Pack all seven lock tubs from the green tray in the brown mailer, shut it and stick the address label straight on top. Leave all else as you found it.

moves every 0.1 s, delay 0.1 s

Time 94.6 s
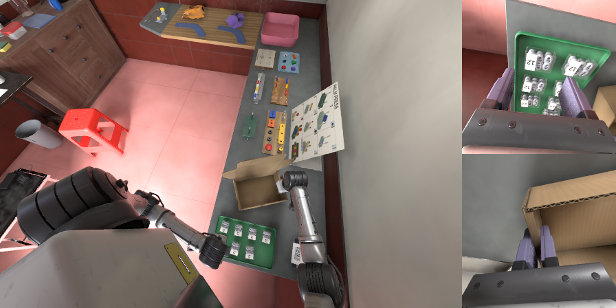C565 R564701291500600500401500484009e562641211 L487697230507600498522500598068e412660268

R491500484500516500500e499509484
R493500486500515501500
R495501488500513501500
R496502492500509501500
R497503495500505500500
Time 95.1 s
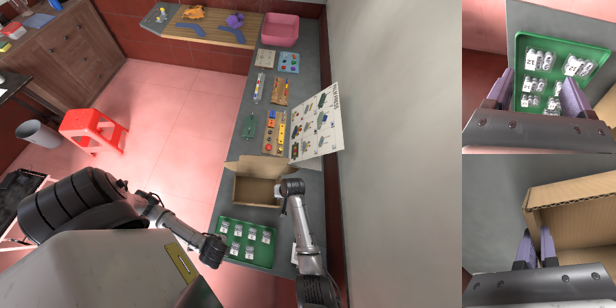C565 R560701284500600500401500512009e560646203 L487697230507600498522500598068e412660268

R499504497500503500500
R500504499500501500515
hold
hold
R500500500
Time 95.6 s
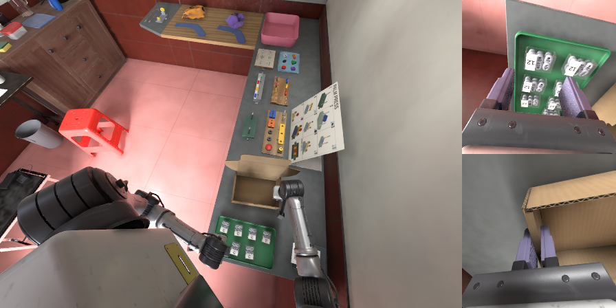C565 R559703283500600500401500515014e559648202 L487697230507600499522500598068e412660268

hold
hold
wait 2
R500487500 L500502500
R501472499 L500503500
R507463493 L500504500
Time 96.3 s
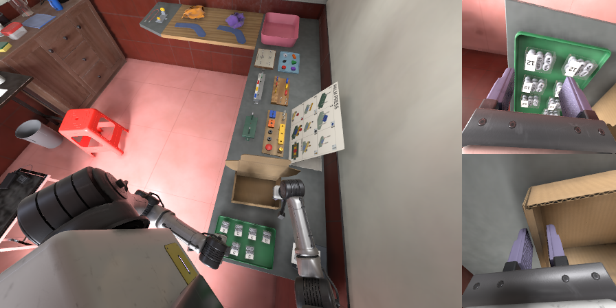C565 R559699283500600500401500515024e560647202 L487698230507600499522500598068e412660268

R515464485 L500504500
R523475474 L500505499
R530487467 L500505499
R533494463 L500504500
R533495464 L500503500
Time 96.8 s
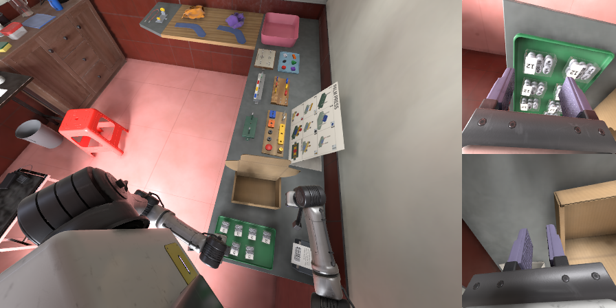C565 R570686272501600500401501515024e568645192 L487700230507600498522500598068e412660268

R529496469 L500503500
R522497475 L500502500
R513498486 L500501500
hold
hold
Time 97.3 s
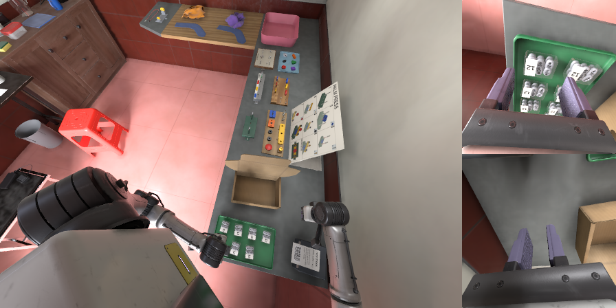C565 R581684259500600500401500515024e575643178 L487701230507600498522500598068e411660268

hold
L500513500
L500524500
L499525500
L500518500
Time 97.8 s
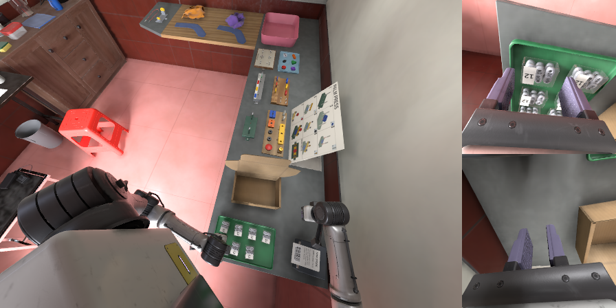C565 R581684259501600500401500515024e575643178 L487708230507600499522500598068e411660268

L500509500
L500503500
hold
L500500500500500500483
hold
hold
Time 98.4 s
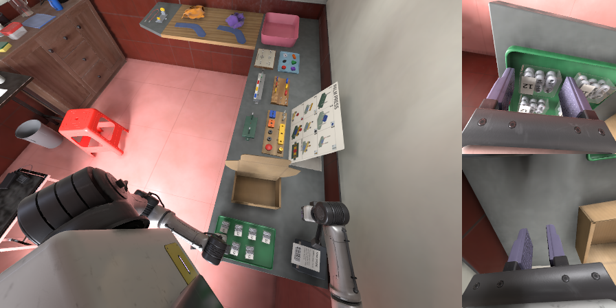C565 R581684259501600500401500515024e575643178 L487711230507600499522500598067e411660268

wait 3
L500500500500500500496
hold
hold
L500483500
L501466501
L507456507
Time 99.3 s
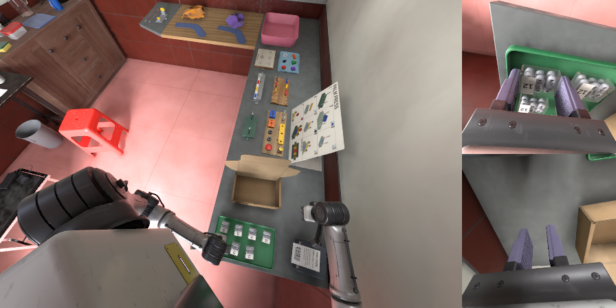C565 R581684259501600500401500515024e575643178 L487709230507600498522500598053e411660268

L515455514
L526466526500499500500
L534481535
R500500500 L539493540500498500500
L541498540
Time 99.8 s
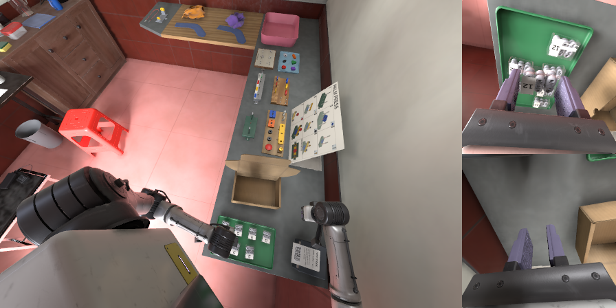C565 R581684259501600500401501515024e575643178 L497690240507600498521500598053e420661271

L540500540500499500500
L540499541501499500500
L540499542501498500500
L541500541
L540500541500499499500
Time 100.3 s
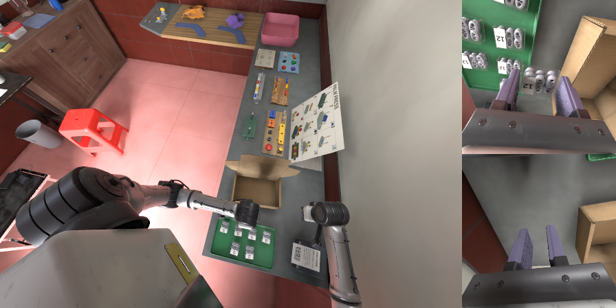C565 R581684259501600500401501515024e575643178 L518690261506600499518500598053e438661280

L540500541500498499500
L540499541
L539499539500499500500
L536499537500499500500
L531500531
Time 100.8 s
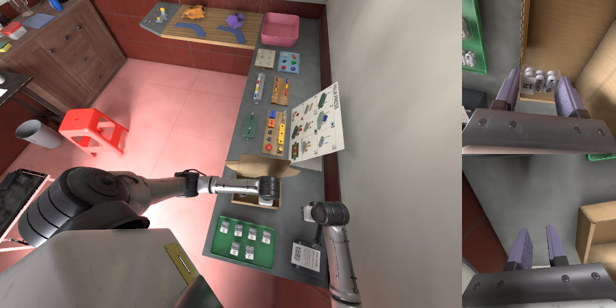C565 R581684259501600500401501515024e575643178 L539690282507600499516500599053e456657289

L518500518
L506500506
L499500500
hold
L500503500
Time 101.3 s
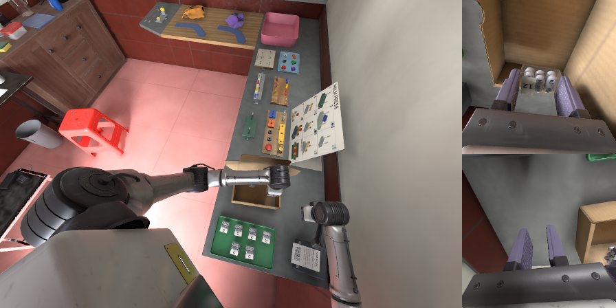C565 R581684259500600500401500515024e575643178 L548690291507600499516500599053e464653293

L500517500500499500500
L499532499
L498543499
L499543499
L500533500
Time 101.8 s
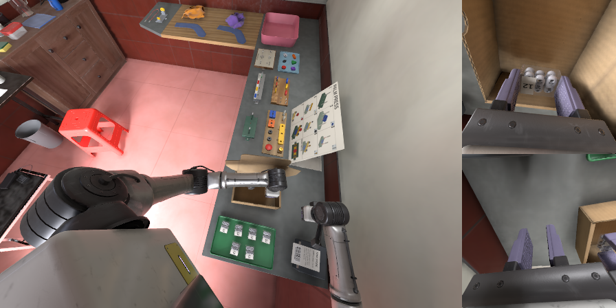C565 R581684259500600500401500515024e575643178 L548701291507600499515500599053e463654290

L500519500501499499515
L500508500
L500503500500500500500
L500500500
hold
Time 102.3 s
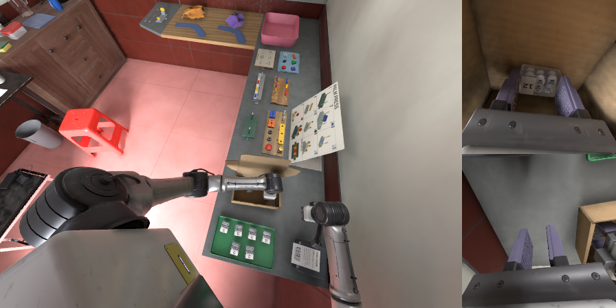C565 R581684259500600500401500515024e575643178 L547711291507600499514500599053e463655288

hold
hold
hold
L500485500
L500470500
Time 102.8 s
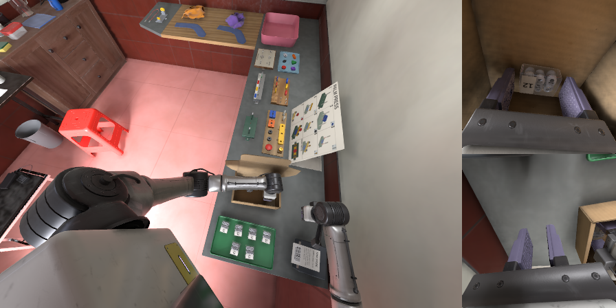C565 R581684259501600500401500515024e575643178 L547711291507600499514500599068e463655288

L499457499
L494455495
L481467485500501500500
L467484475500502501500
L459498469500503501500
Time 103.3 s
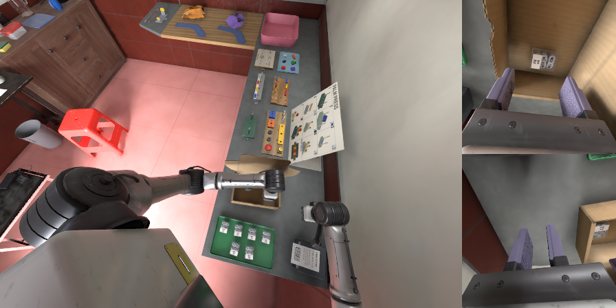C565 R582684259501600500401501515024e575643178 L542692287507600500515499599068e459655291

L458503468500503500500
L458505468500503500500
L458505468
L458505469499502501500
L458505468499503500500
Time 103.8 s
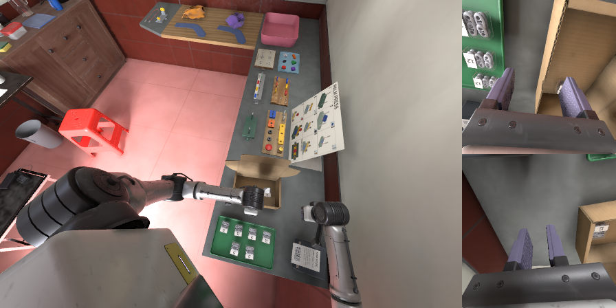C565 R581684259500600500401500515024e575643178 L520693270507600499519499598068e440660285

L459505469500503500500
L459506469500503501500
L459506468500503501500
L461507470500502500500
L470513478500502500500
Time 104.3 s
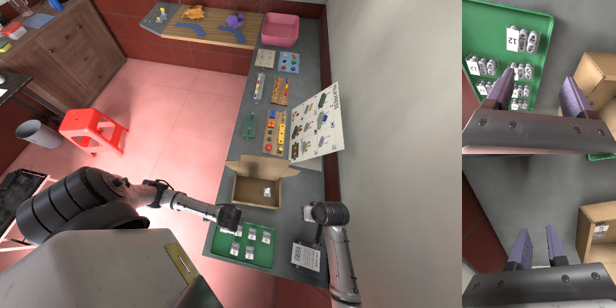C565 R581684259500600500401500515024e575643178 L498696254507600499525499597068e420660280

L482518487
L493514495
hold
hold
hold
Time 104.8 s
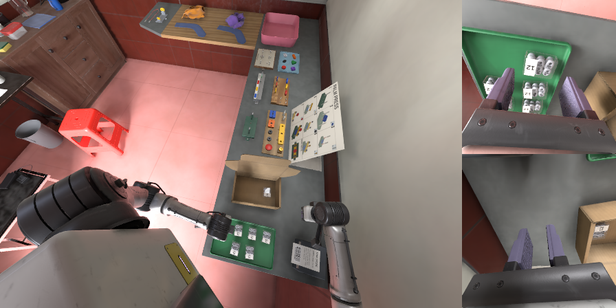C565 R581684259500600500401500515024e575643178 L492701249507600499526499597068e412658277

hold
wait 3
L501512500500501500500
L501524500499502500500
L500525500499502500500
L499518500500502499500
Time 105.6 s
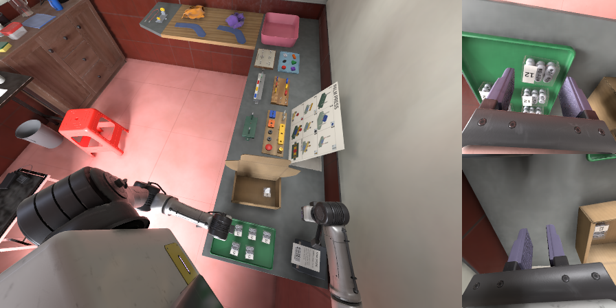C565 R581684259501600500401501515024e575643178 L492708249506600498528500596068e412659277

L499509500
L500503500500500500500
hold
L500500500500500500483
hold
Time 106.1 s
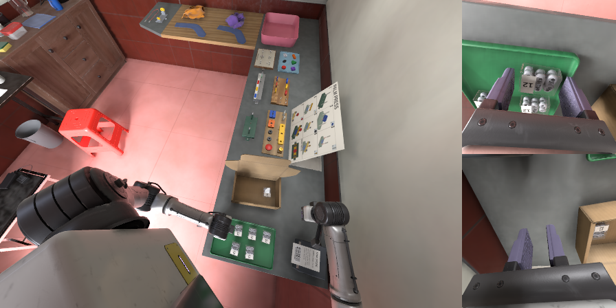C565 R581684259501600500401501515024e575643178 L492711249507600498529500596068e412658277

hold
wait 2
L500500500500500500496
hold
hold
L500483500
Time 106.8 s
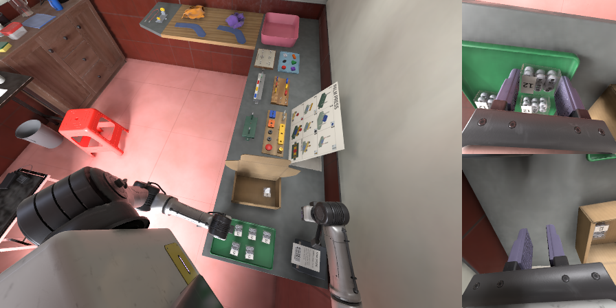C565 R581684259501600500401500515024e575643178 L492711249507600498529500596053e412658277

L502466501
L508455507500499500500
L516454516
L527466527500498500500
L536482535500497500500
